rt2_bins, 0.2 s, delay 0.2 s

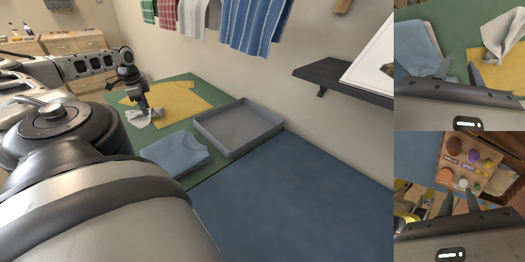R 315 -276 227, 2 -1 -100, 55 -83 2, 30. L 222 629 146, 13 -7 -99, 40 91 -1, 42. Base. Head 55 42. Camera 88 69 504, 43 61 -67, 82 -57 0

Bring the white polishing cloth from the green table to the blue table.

0 127 141 126 129 133 100 186 125 138 122 128 129 145 158 128 128 128 128 128
